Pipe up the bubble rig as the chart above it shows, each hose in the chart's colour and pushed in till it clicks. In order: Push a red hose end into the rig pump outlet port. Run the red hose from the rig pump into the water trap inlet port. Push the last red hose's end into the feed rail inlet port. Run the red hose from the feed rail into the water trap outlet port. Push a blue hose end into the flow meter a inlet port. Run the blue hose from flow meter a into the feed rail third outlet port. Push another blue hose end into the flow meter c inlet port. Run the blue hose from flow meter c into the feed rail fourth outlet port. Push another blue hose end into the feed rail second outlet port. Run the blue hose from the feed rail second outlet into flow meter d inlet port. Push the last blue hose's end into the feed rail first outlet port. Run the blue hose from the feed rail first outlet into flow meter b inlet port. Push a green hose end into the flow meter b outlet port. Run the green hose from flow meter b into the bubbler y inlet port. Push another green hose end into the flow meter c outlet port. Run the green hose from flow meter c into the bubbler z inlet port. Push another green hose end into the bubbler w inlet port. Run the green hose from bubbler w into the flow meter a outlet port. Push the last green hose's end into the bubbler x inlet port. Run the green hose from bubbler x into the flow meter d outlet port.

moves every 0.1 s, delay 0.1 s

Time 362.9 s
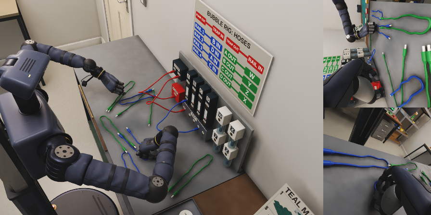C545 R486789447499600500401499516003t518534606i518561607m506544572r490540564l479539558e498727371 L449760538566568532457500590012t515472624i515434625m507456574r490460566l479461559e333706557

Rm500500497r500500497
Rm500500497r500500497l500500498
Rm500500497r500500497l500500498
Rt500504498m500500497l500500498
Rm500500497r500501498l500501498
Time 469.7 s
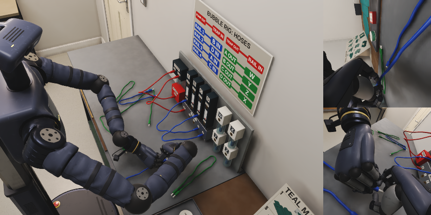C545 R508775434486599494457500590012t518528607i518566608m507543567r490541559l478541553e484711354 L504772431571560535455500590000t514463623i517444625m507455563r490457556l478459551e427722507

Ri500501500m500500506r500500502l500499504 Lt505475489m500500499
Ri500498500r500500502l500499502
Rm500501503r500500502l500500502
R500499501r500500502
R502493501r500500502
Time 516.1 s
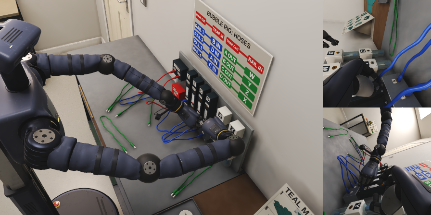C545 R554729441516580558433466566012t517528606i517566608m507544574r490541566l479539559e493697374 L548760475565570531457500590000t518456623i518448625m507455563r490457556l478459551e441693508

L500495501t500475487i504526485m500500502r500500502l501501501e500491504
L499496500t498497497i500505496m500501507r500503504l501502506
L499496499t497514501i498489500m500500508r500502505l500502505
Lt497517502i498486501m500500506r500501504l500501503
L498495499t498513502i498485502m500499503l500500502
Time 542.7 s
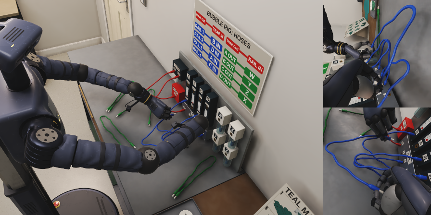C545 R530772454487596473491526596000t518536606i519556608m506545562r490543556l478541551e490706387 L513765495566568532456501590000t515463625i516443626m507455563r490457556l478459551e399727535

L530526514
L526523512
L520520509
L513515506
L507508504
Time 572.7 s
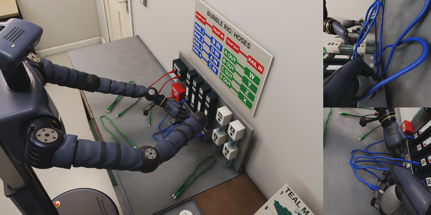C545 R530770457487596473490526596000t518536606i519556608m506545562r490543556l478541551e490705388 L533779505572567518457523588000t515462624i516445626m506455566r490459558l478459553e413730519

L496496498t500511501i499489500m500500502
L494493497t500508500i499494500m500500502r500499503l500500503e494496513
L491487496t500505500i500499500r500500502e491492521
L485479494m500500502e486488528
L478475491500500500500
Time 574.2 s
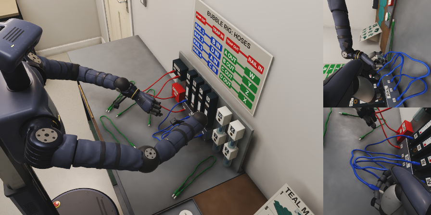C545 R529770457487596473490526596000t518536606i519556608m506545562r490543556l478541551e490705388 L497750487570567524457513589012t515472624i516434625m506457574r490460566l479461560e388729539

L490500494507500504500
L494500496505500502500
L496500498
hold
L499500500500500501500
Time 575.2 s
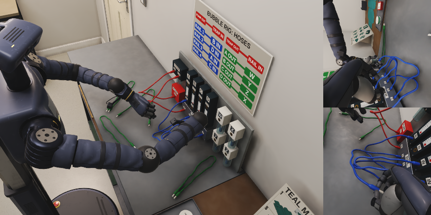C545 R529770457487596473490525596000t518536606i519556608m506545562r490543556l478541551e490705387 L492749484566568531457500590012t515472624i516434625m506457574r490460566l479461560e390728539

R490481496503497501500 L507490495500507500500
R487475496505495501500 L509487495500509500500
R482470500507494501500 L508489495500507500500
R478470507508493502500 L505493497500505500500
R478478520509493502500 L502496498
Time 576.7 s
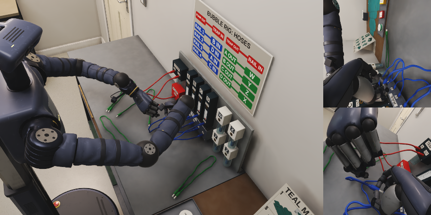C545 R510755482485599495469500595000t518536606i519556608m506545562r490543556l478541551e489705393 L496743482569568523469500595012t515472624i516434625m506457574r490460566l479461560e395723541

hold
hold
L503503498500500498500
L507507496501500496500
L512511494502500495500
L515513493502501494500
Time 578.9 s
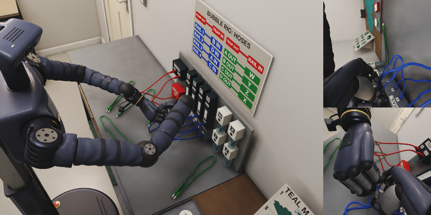C545 R510755482485599495469500595000t518536606i519556608m506545562r490543556l478541551e489705393 L505752479576560524469500595003t515466624i516441625m506457574r490460566l479461560e397728535

Lt500497499i500503499r500500499l500500499
Lt501492497i501507497m500500498r500500497l500499498
Lt501489496i502509496m500500497l501500497
Lt501490497m500500497r500500497l501499497
Lm500500497r500500497
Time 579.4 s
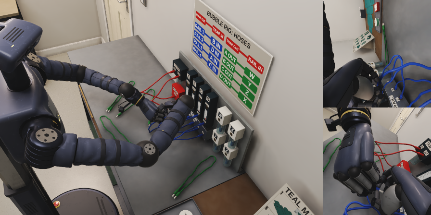C545 R510755482485599495469500595000t518536606i519556608m506545562r490543556l478541551e489705393 L505752480576560525469500595000t515465624i516442625m506457572r490460564l479461557e397728535

Li501509497m500500497r500500497l500500498
Lm500500497r500500497l500500498
hold
Lm500500497r500500497l500499498
hold
Lm500500497r499499498l500499498
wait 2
Lt502484494i503516494m500499499r500498500
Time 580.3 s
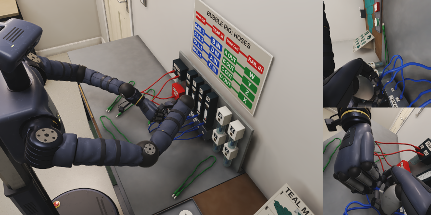C545 R510755482486599495469500595000t518536606i519556608m506545562r490543556l478541551e489705393 L505752479576560525469500595000t515465624i516442625m507456564r490459557l478459552e397728535

Lt503475490i505524489
Lt503474489i504525488r500498499l500499499
hold
Lm500500499
hold
Rt501512494i502489494
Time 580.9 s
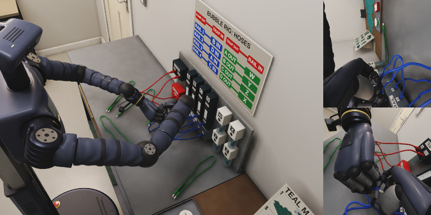C545 R510755482486599495470500595000t518536606i519556608m506545562r490543556l478541551e489705393 L505752479576560525469500595000t515463624i518443625m507455563r490457556l478458551e397728535

Rt500504498i500496498
Rt500499500i500501500
Rt500498500i500502500
Rt500497500i500503500
Rt500496500i500504500
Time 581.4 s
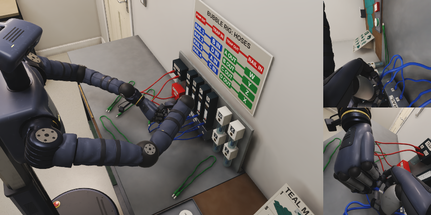C545 R510755482485599496470500595003t518534606i519558608m506545562r490543556l478541551e489705393 L505752479576560525469500595000t515463624i518443625m507455563r490457556l478458551e397728535

Rt499493500i499509499m500499505r500498503l500499501
Rt499494501i499507500m500499506r500499503l501498505
Rt499499500i499504500m500500507r500498506l500499504 Lt504475489i503525488
Rm500500506r500499505
Rm500500505r500500504l500500502
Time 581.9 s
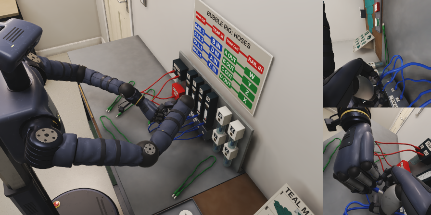C545 R510755482485599495469500595013t517527607i518566608m506544570r490541561l478540555e489705393 L505752479576560524469500595000t515463624i517443625m507455563r490457556l478458551e397728535

Rr500500502
R500499500m500500502r500500502l500500502
R502493501
R504486501r500500502l501500502
R507477497500500499500
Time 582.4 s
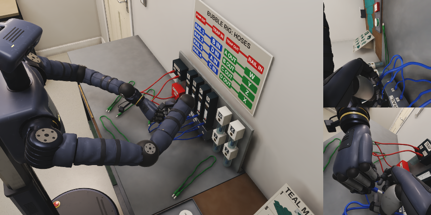C545 R511753482486599495469500595012t517528606i517566608m506544574r490541565l478540558e489704393 L505752479576560524469500595000t515463624i516443625m507455563r490457556l478458551e397728535

R510473489501500497500
R513478472502500494500l500499501
R514488456503500491500 L501500500
R516491450505499488500e502498444 L505501504499499501500
R517490455507496488500e498497449 L510502509499497502500
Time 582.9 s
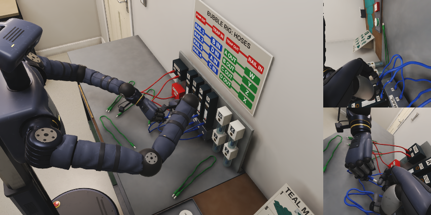C545 R519743466499600501469499595012t517528606i517566608m506544574r490541566l478539560e492700375 L506752480576561524469500595000t515463624i516443625m507455563r490457556l478458551e398728535

R517490472509493489500 L517504516499495503500
R517491490511491490500 L524506522498493505500t505475489
R518491502512490491500 L531508528498493505500
R519490507513489492500 L537508529498493504500
R518490509514489493500 L535506524499495503500
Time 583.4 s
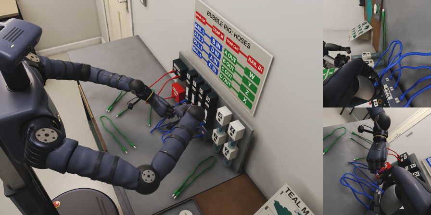C545 R528737460515597520455489589012t517528606i517566608m506544574r490541566l478539560e491701366 L517756491568566530459500591000t517464624i516443625m507455563r490457556l478458551e404725534

R518491509515490494500 L529504517
R519490508515490494500 L521502511
R518490509515490495500 L513501507
R516492508513492496500 L506500504
R513494507511494497500 L502500501
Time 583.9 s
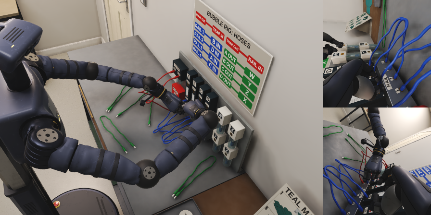C545 R538732466517586548438471573012t517528606i517566608m506544574r490541566l478539560e491704373 L529758498566568532457500590000t518464624i516443625m507455563r490457556l478458551e414720530

R510494505508495498500
R506496503505497499500
R503498501503499499500 Lt501475489
hold
hold
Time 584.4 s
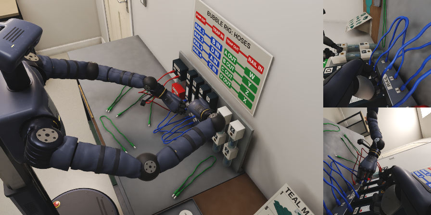C545 R542730468516579559433465565012t517528606i517566608m506544574r490541566l478539560e491704379 L530758498566568532457500590000t517464624i516443625m507455563r490457556l478458551e414720530

hold
L502501501
L505503503
L507502503
L507501503
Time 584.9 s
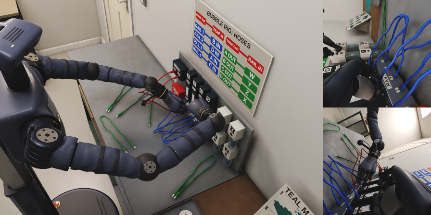C545 R542730468517579559433466565012t517528606i517566608m506544574r490541566l478539560e491704379 L531758499566568532457500590000t517464624i516443625m507455563r490457556l478458551e415719529

L505500502
L503500501
L503500502
L503500502
L503499501
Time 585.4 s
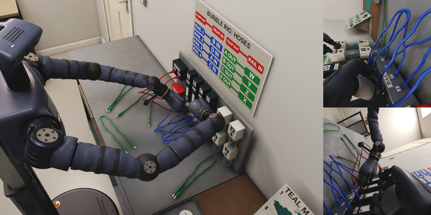C545 R542730468517579559433466566012t517528606i517566608m506544574r490541566l478539560e491704379 L534759500566568532457500590000t517464624i516443625m507455563r490457556l478458551e417718528

L503499502
hold
Lt499475489
hold
hold
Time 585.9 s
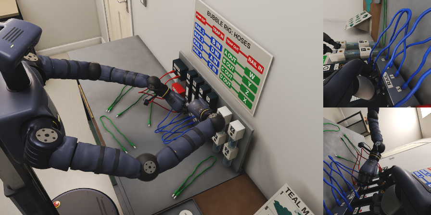C545 R541730468517579559433466565012t517528606i517566608m506544574r490541566l478539560e491704379 L534758500566568532457500590000t518463624i516443625m507455563r490457556l478458551e417718527

L497500500
L494500499
L494501498
hold
hold
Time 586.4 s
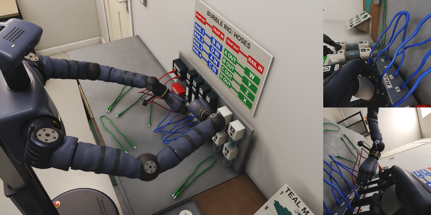C545 R542730469516579559433466566012t517528606i517566608m506544574r490541566l478539560e491704379 L532759500566568532457500590000t516463623i516443625m507455563r490457556l478458551e416719528

hold
hold
L501499500
L501499499
L501499499
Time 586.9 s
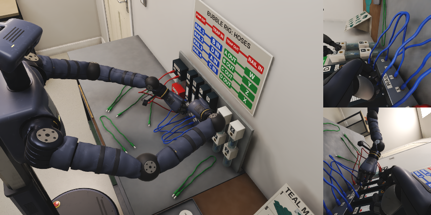C545 R542730468517579559433466566012t517528606i517566608m506544574r490541566l478539560e491704379 L532758500566568532457500590000t515463623i516443625m507455563r490457556l478458551e416719528

hold
L502499500
L503500501
L503500502
L503500502
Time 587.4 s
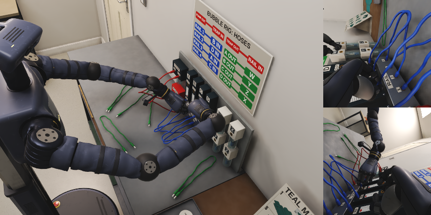C545 R542730468517579559433466566012t517528606i517566608m506544574r490541566l478539560e491704379 L533758500566568532457500590000t515463623i516443625m507455563r490457556l478458551e417719528

L502499501
L502499502
hold
hold
hold
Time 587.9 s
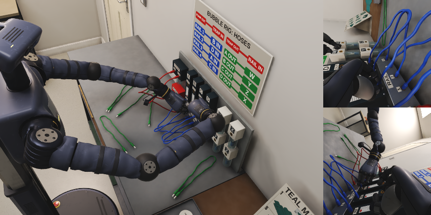C545 R542730468517579559433466565012t517528606i517566608m506544574r490541566l478539560e491704379 L534758500566568532457500590000t516463623i516443625m507455563r490457556l478458551e417718527

hold
hold
L498500500
L494500498
L494500498
hold
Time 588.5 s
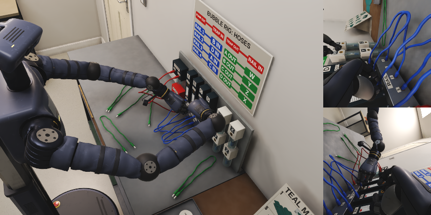C545 R542730468516579559433466566012t517528606i517566608m506544574r490541566l478539560e491704379 L532758499566568532457500590000t515463623i516443625m507455563r490457556l478458551e416719528

hold
hold
hold
L500501501
L501501501
hold
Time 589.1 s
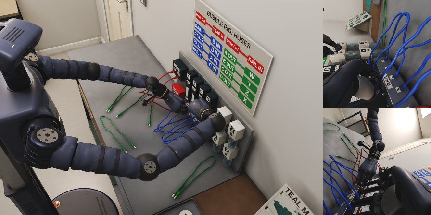C545 R542730468517579559433466566012t517528606i517566608m506544574r490541566l478539560e491704379 L532759500566568532457500590000t515463623i516443625m507455563r490457556l478458551e416719528

hold
L502500501
L503500501
L503500501
L503500502
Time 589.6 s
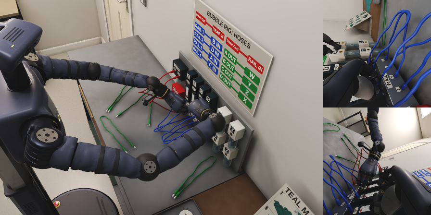C545 R542730468517579559433466566012t517528606i517566608m506544574r490541566l478539560e491704379 L533759500566568532457500590000t515463623i516443625m507455563r490457556l478458551e417719528

L502499502
L502499502
hold
hold
hold
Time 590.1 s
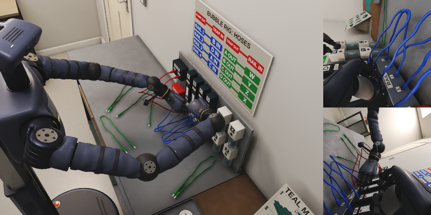C545 R542730468517579559433466565012t517528606i517566608m506544574r490541566l478539560e491704379 L534759500566568532457500590000t516463623i516443625m507455563r490457556l478458551e417718527

L498499500
L494499498
hold
L497500500
hold
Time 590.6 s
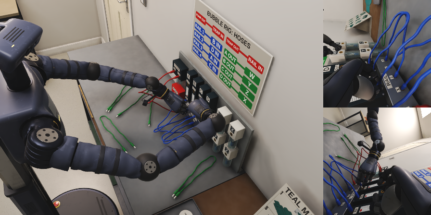C545 R542730468517579559433466566012t517528606i517566608m506544574r490541566l478539560e491704379 L532758499566568532457500590000t515463623i516443625m507455563r490457556l478458551e416719528

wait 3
L501500500
hold
L501500500
L501500501
L502500501
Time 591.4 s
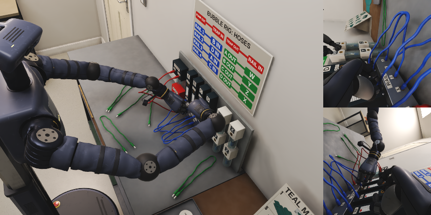C545 R542730468517579559433466566012t517528606i517566608m506544574r490541566l478539560e491704379 L532758500566568532457500590000t515463623i516443625m507455563r490457556l478458551e416719528

L503500501
L503500501
L503499501
L502499501
hold
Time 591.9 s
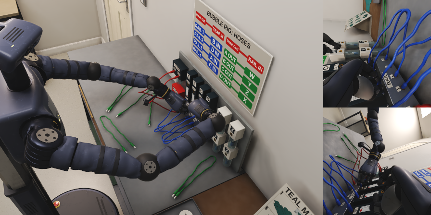C545 R542730468517579559433466566012t517528606i517566608m506544574r490541566l478539560e491704379 L534758500566568532457500590000t516463623i516443625m507455563r490457556l478458551e417718527

L501500501
hold
hold
hold
L500499501t503473488i506529485
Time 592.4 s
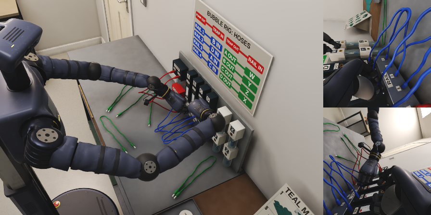C545 R542730468517579559433466566012t517528606i517566608m506544574r490541566l478539560e491704379 L534758500566568532457500590000t516463623i516443625m507455563r490457556l478458551e417718527

L501498502t503471486i506531483
L502498503t503470486
L503499503
L504499504i506531482
L505499504t503470485
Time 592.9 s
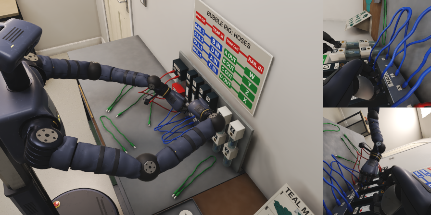C545 R542730468517579559433466566012t517528606i517566608m506544574r490541566l478539560e491704379 L534758501566568532457500590000t516463624i516443625m507455563r490457556l478458551e418718527

L505500504
L505500504
hold
hold
hold
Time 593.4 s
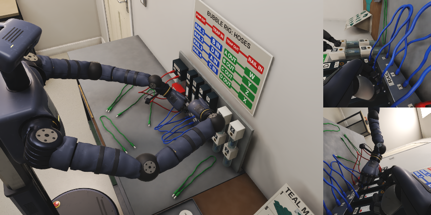C545 R541730468517579559433466565012t517528606i517566608m506544574r490541566l478539560e491704379 L535758502566568532457500590000t517463624i517444625m507455563r490457556l478458551e419717527

hold
L501501502t501476490i504524488
L500501500500499500500t500492497i501509497
L500501500t500501500i500499500
L499500500t500502500i500498500
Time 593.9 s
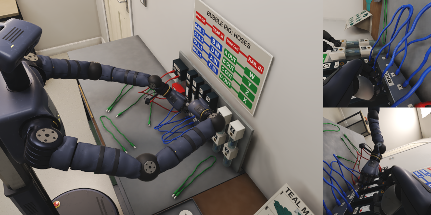C545 R542730468517579559433466565012t517528606i517566608m506544574r490541566l478539560e491704379 L535758501566568532456500590000t516465624i517443625m507455563r490457556l478458551e418717527

Lt500502500i500497500
Lt500503500i500497500
L498496499t499504500i499495500m500501505r500502503l501502502
L495492497t499504500m500501506r500501503l500501503
L494489496m500501508r500502506l500502505
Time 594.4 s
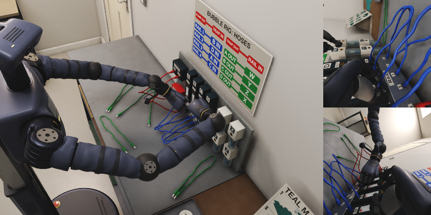C545 R542730468516579559433466565012t517528606i517566608m506544574r490541566l478539560e491704379 L535757501566568532456500590008t516469624i516437625m507456565r490458558l478459552e418717527

L494490497r500501505
L497494498m499500505r500500504l500500502
L499498499m499500502r500500502l501500502
Lm500499502r500500502
Ll500500502
Lt500499501i500502501r500501502l500500502
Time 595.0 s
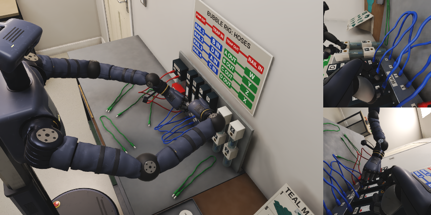C545 R542730468516579559433466566012t517528606i517566608m506544574r490541566l478539560e491704379 L533753500566568532456500590010t515471624i516435625m506457574r490459565l479460558e416717529

L500502500t500493499i500506499m500500499r500501500l500500501
L500505501t500499500i500501500m499500500r500500501l501501501
L501509501m500500501
L501511501m500500501
L501509500
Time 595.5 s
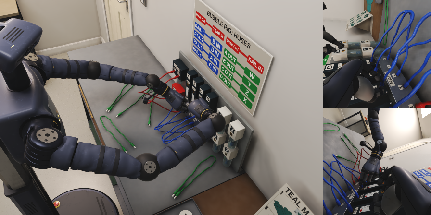C545 R542730468517579559433466566012t517528606i517566608m506544574r490541566l478539560e491704379 L533756500566568532456500590008t515469624i516437625m506456574r490460566l479461560e416718529

L500505500
hold
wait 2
L500500501t500496500i500504500
L501500501
Lt500496500i500505500
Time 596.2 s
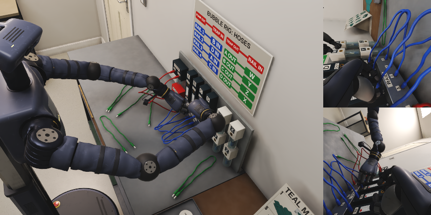C545 R542730468517579559433466566012t517528606i517566608m506544574r490541566l478539560e491704379 L533758501566568532456500590007t515469624i516438625m506456574r490460566l479461560e417718528

Lt500496500i501505500
Li501505500
Lt500497500i500501500
Lt499500500i500502499
Lt500496499i501506498m500500499r500500498l500499499
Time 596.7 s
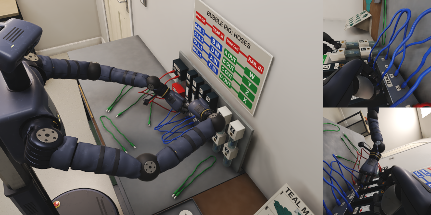C545 R542730468517579559433466566012t517528606i517566608m506544574r490541566l478539560e491704379 L533758501566568532456500590000t515464624i516443626m506456574r490460566l479461560e417718528

Lm500500497r500500497l500500497
Lr500500497
Lt500496499m500500497r500500497l500500497
Li500506498m500500497r500500497
Lt500495498m500500497l500499498
